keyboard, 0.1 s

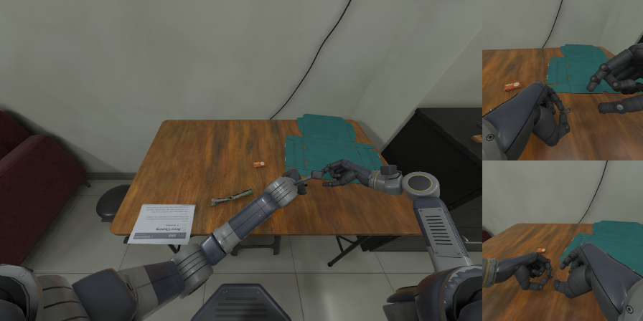R 294 504 364, -72 69 3, -3 -8 100, 13, tips 15 27 125, 15 66 126, 6 44 74, -10 40 66, -21 39 60. L 239 572 375, 62 78 3, 8 -2 -100, 0, tips 17 -36 106, 19 -56 107, 6 -43 68, -9 -41 60, -21 -40 55. Base. Head 0 48. Camera 641, 0 74 67, 100 0 0

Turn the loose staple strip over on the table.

R> f3 w3 k1 j3 x1 L> d1 r2 e1 l4
